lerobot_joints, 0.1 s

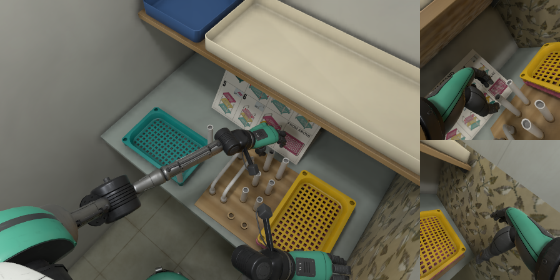R joints 13 13 -37 125 -42 -111 70, 420 -168 323, 30 -19 -94, 56 -76 33, 96, tips 15 -12 123, 21 106 124, 4 106 125, -13 107 122, -28 104 102. L joints 37 12 -28 58 32 -32 -8, 669 121 181, 32 -12 -94, -88 33 -34, 48, tips 15 -15 124, 24 -78 126, 7 -78 126, -10 -40 66, -21 -39 60. Torso joints 415. Camera 170 -72 1094, 36 34 -87, 68 -73 0
{"right_j1.pos": 12.5, "right_j2.pos": 12.8, "right_j3.pos": -36.9, "right_j4.pos": 124.5, "right_j5.pos": -42.0, "right_j6.pos": -111.4, "right_j7.pos": 69.9, "right_grip.pos": 100, "right_thumb_x.pos": 15.0, "right_thumb_y.pos": -12.1, "right_thumb_z.pos": 123.1, "right_index_x.pos": 21.1, "right_index_y.pos": 105.7, "right_index_z.pos": 124.2, "right_middle_x.pos": 4.0, "right_middle_y.pos": 106.4, "right_middle_z.pos": 125.3, "right_ring_x.pos": -12.5, "right_ring_y.pos": 106.7, "right_ring_z.pos": 121.6, "right_little_x.pos": -28.1, "right_little_y.pos": 104.4, "right_little_z.pos": 102.2, "left_j1.pos": 37.1, "left_j2.pos": 11.9, "left_j3.pos": -27.6, "left_j4.pos": 58.1, "left_j5.pos": 31.6, "left_j6.pos": -32.1, "left_j7.pos": -7.9, "left_grip.pos": 50, "left_thumb_x.pos": 15.2, "left_thumb_y.pos": -15.0, "left_thumb_z.pos": 124.3, "left_index_x.pos": 23.6, "left_index_y.pos": -78.4, "left_index_z.pos": 125.9, "left_middle_x.pos": 6.5, "left_middle_y.pos": -78.1, "left_middle_z.pos": 125.8, "left_ring_x.pos": -10.2, "left_ring_y.pos": -39.8, "left_ring_z.pos": 66.2, "left_little_x.pos": -21.2, "left_little_y.pos": -38.9, "left_little_z.pos": 59.6, "t1.pos": 414.7}

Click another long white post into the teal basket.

{"right_j1.pos": 12.7, "right_j2.pos": 12.9, "right_j3.pos": -36.8, "right_j4.pos": 124.5, "right_j5.pos": -41.9, "right_j6.pos": -111.4, "right_j7.pos": 69.9, "right_grip.pos": 100, "right_thumb_x.pos": 14.9, "right_thumb_y.pos": -12.0, "right_thumb_z.pos": 123.1, "right_index_x.pos": 21.1, "right_index_y.pos": 105.6, "right_index_z.pos": 124.2, "right_middle_x.pos": 3.9, "right_middle_y.pos": 106.3, "right_middle_z.pos": 125.3, "right_ring_x.pos": -12.6, "right_ring_y.pos": 106.7, "right_ring_z.pos": 121.6, "right_little_x.pos": -28.1, "right_little_y.pos": 104.3, "right_little_z.pos": 102.2, "left_j1.pos": 39.4, "left_j2.pos": 10.5, "left_j3.pos": -29.3, "left_j4.pos": 51.4, "left_j5.pos": 34.9, "left_j6.pos": -27.8, "left_j7.pos": -11.0, "left_grip.pos": 50, "left_thumb_x.pos": 15.3, "left_thumb_y.pos": -14.8, "left_thumb_z.pos": 124.4, "left_index_x.pos": 23.6, "left_index_y.pos": -78.6, "left_index_z.pos": 125.9, "left_middle_x.pos": 6.5, "left_middle_y.pos": -78.2, "left_middle_z.pos": 125.8, "left_ring_x.pos": -10.2, "left_ring_y.pos": -39.8, "left_ring_z.pos": 66.0, "left_little_x.pos": -20.8, "left_little_y.pos": -38.8, "left_little_z.pos": 59.7, "t1.pos": 415.0}
